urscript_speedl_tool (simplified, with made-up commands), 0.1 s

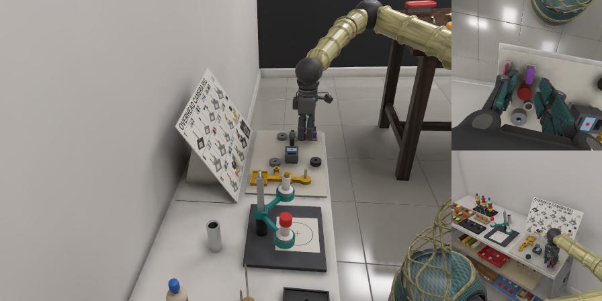R 235 709 1162, 0 100 0, -28 0 -96, 43. Camera 1529, -4 55 83, 100 8 0

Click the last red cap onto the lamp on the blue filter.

speedl(in_tool([0.006, 0.000, 0.007, 0.00, 0.00, 0.00]), a=5)
rq_move(219)
